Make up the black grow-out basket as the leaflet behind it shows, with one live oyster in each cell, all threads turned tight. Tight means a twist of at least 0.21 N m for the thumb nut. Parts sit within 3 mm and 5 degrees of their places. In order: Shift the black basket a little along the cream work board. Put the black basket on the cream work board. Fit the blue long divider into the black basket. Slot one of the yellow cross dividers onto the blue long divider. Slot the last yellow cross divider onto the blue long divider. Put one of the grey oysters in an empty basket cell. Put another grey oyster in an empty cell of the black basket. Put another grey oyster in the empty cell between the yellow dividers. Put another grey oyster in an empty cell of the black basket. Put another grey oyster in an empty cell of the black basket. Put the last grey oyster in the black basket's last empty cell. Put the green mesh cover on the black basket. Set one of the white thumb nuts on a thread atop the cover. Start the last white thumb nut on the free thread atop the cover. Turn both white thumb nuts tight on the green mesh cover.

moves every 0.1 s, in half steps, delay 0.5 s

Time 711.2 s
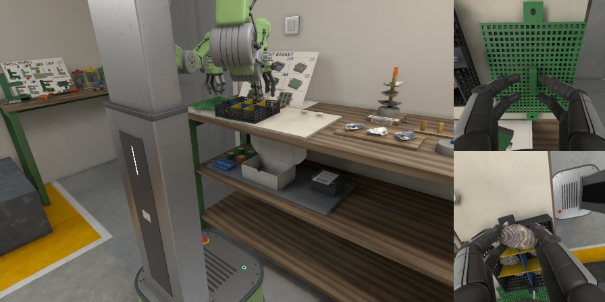C524 R530565544501600500419501441046t519448648i518510656m482515657r482450650e510526473 L479574623500600500430500572030t518523646i518477646m482477646r482523647e449528553

R500498497
hold
hold
R497502500500504500500
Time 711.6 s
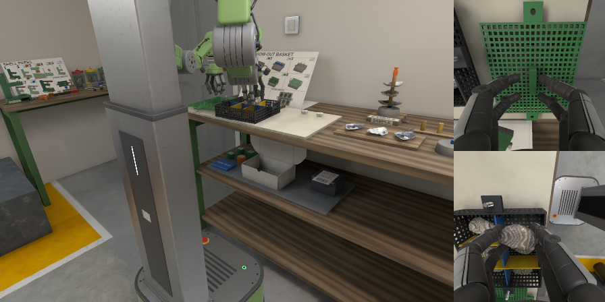C524 R521571545500600500436500423046t519448648i518510656m482515657r482450650e508529472 L479574623500600500430500572030t518523646i518477646m482477646r482523647e449528553

R494506502500508500500
R494516502500510500500
R493528500500510500500
R496538501
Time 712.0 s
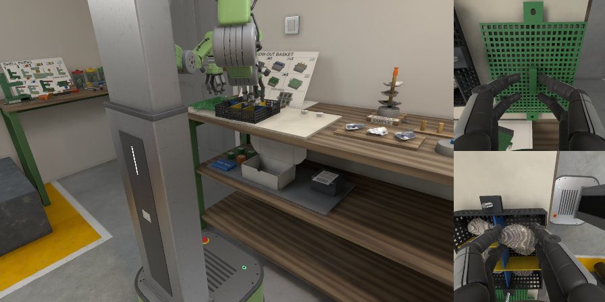C524 R521571545500600500435500424046t519448648i518510656m482515657r482450650e508529472 L479574623500600500430500572030t518523646i518477646m482477646r482523647e449528553

R499542498
R500540497
R500536497
R499530496r500503500
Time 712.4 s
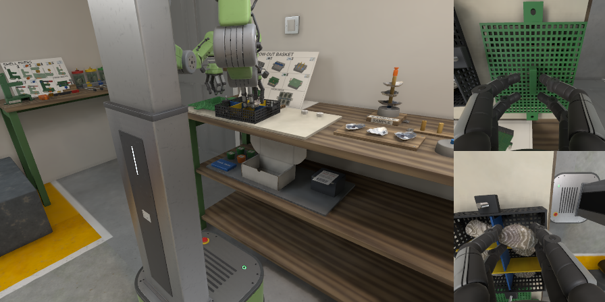C524 R520574546500600500431500428046t519448648i518510656m482515657r482450650e508531472 L479574623500600500430500572030t518523646i518477646m482477646r482523647e449528553

R498520497r500503500
Rr500503500
R498500497502500499500r500503500
Rr500503500
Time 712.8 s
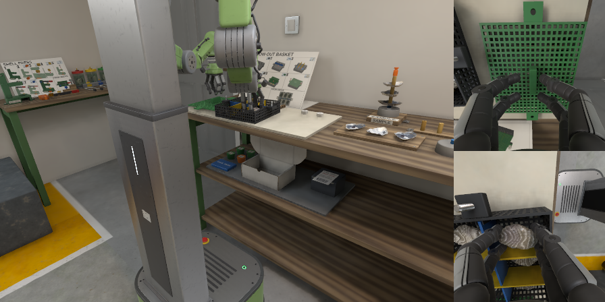C524 R519582546500600499430500429046t519448648i518510656m482515657r482450650e508535472 L479574623500600500430500572030t518523646i518477646m482477646r482523647e449528553

Rr500503500
Rt500496499m500499500r500499499
Rm500499500
Rt500496499m500499500
